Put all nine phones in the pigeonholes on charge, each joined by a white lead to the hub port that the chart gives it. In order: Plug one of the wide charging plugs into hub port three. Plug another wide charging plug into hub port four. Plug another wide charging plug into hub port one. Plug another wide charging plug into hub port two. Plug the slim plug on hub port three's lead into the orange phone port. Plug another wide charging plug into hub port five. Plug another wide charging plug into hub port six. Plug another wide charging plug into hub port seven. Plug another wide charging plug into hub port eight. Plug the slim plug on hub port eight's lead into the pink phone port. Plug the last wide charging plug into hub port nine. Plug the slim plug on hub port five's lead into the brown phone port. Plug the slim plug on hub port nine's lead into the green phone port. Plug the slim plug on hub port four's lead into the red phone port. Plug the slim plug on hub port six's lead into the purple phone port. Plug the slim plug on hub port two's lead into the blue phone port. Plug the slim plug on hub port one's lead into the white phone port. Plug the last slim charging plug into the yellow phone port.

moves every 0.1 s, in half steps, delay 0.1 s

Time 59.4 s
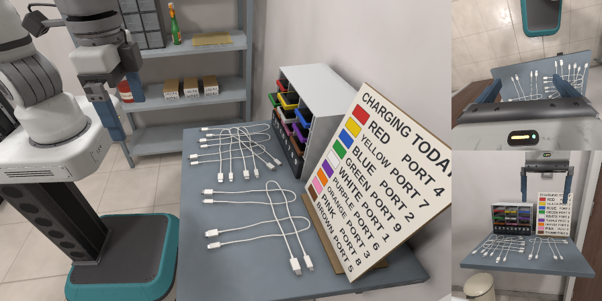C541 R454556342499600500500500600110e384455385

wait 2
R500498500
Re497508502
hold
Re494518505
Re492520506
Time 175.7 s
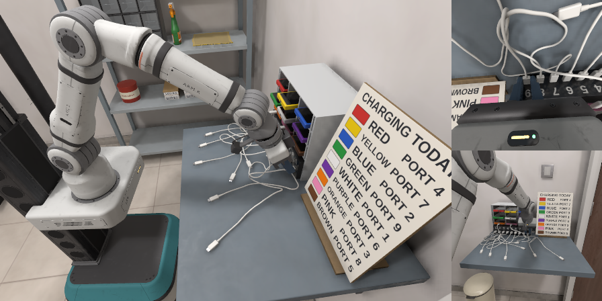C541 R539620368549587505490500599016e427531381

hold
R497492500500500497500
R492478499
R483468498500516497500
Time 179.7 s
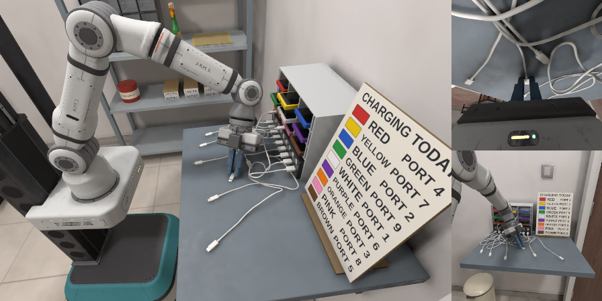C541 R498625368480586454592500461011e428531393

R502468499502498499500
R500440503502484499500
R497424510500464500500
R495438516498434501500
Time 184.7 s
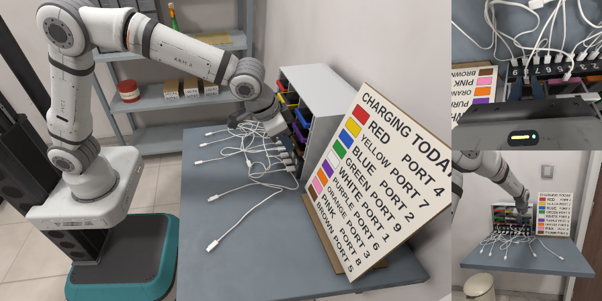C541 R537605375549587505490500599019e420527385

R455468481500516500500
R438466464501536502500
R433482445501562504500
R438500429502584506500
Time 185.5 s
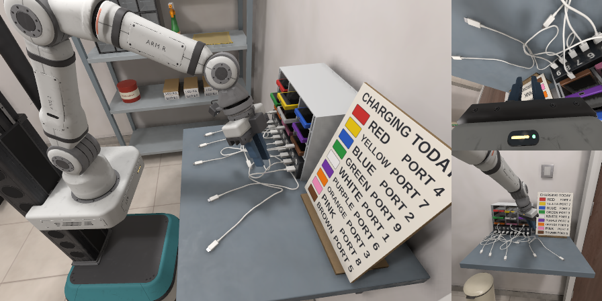C541 R514602352531590468573499568019e409522385

R436516413505604504500
R436514416505604504500
R434514417507604502500
R432516421507602502500
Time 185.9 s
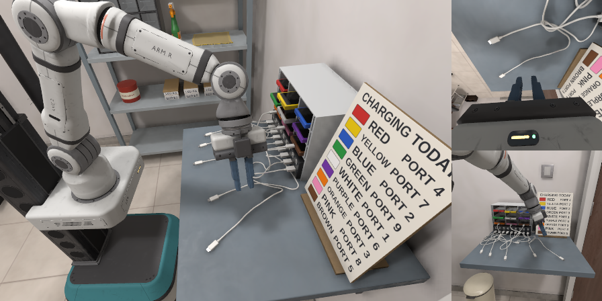C541 R501605334501592460600500502019e415525381

R434516422507602500500
R436516426506600498500
R447534437503584498500
R462558456502560499500
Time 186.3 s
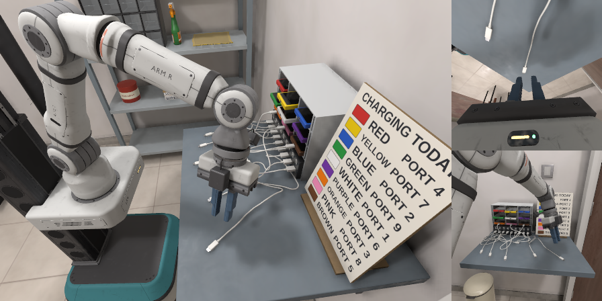C541 R489609319478593472579500439019e420529372

R480562477502534499500
R491550492
R497528500500502500500
hold
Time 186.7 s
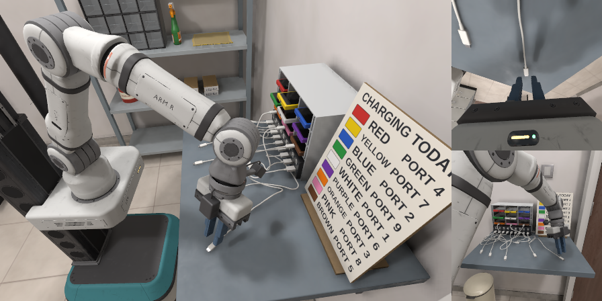C541 R486619317474594476569500427019e423531368

hold
hold
hold
R502508503500502500500
R504518505500504500500
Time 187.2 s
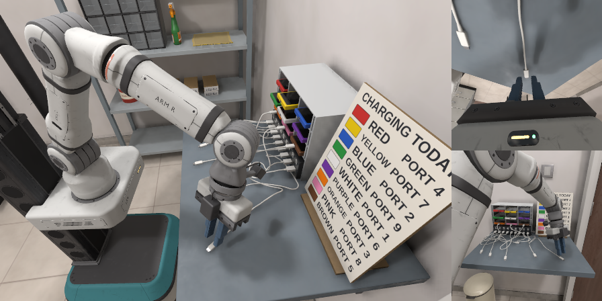C541 R486620317474594476569500427019e423531368

R504526505500504500500
R501526502500504500500
R500520500
R500514500
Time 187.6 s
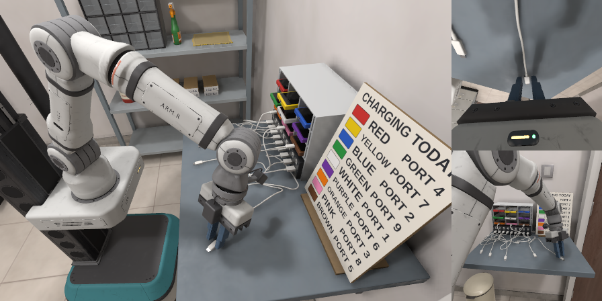C541 R487625317473593476567500425019e426533367

R500506500
hold
R500500500500500500481
hold
hold
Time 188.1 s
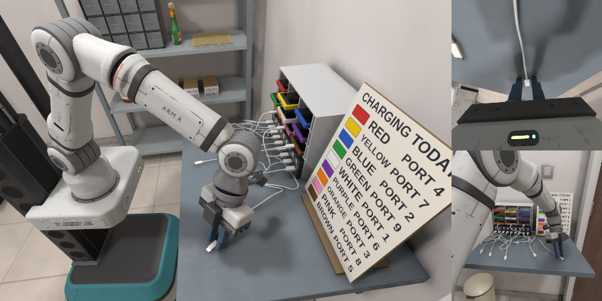C541 R487626317473593477567500425015e426533367

hold
hold
hold
R500484500
R500464500
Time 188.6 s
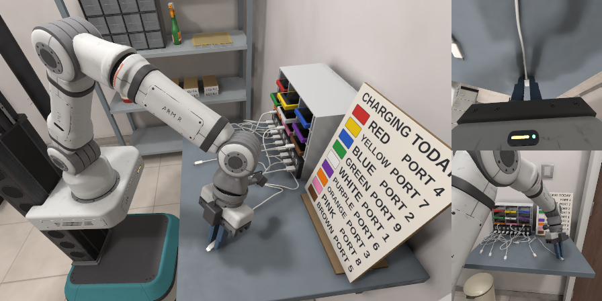C541 R487625317473593476567500425011e426533367

R502430503500496500500
R506412511500488500500
R521418537500456500500
R535442566498422501500
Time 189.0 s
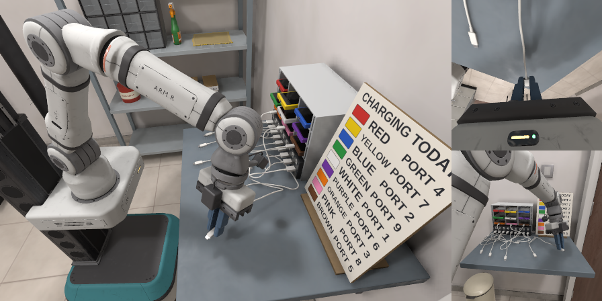C541 R488610320477594473576500435011e420529371

R545460586498402501500
R549468591500396500500
R550470593500396500500
R548472597500396500500
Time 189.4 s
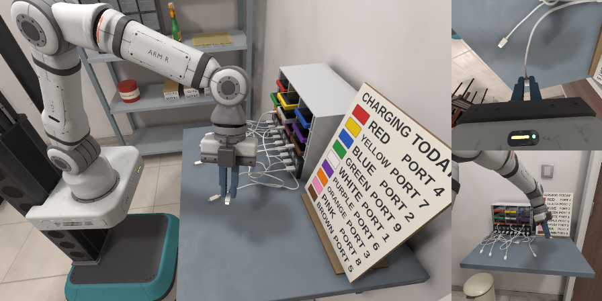C541 R498603338500593464600500500011e412523382

R543474606500404500500
R536474611502412499500
R531478617502422499500
R527480618500430500500
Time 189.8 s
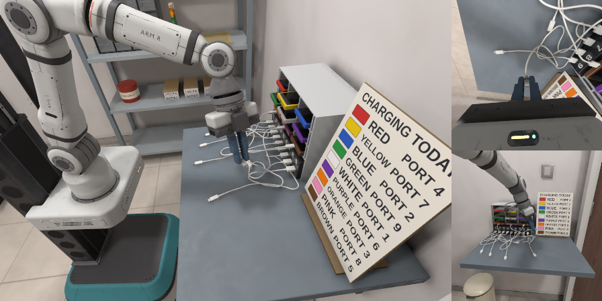C541 R505598361521593471580500559011e404520388

R523482620500436500500
R523482620501436502500
R523482620501436502500
R523482620501434502500
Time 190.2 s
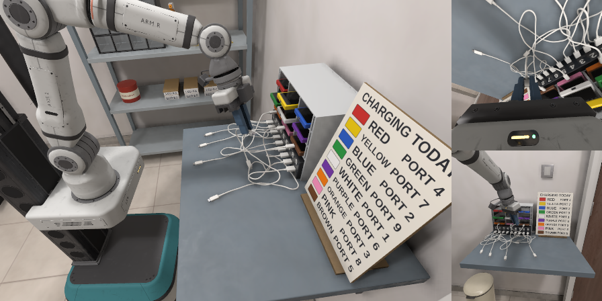C541 R510594385532593483546501589011e401519392

R522482621502434499500
R522486619502436499500
R529494608500442500500
R537506592501452502500
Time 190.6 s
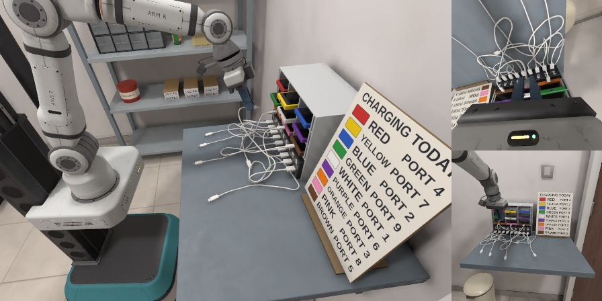C541 R515591409536593498503501600011e404520396

R539516558503470500500
R532520526
R519514505
hold
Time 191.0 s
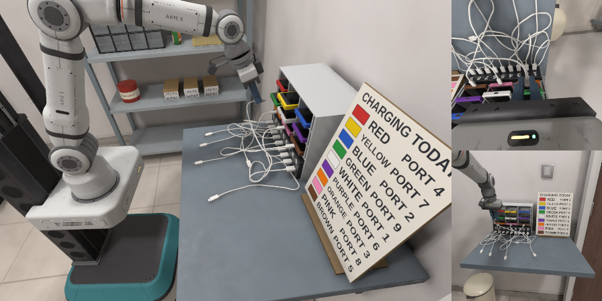C541 R521594417535593504489500599011e411523398

hold
hold
hold
hold
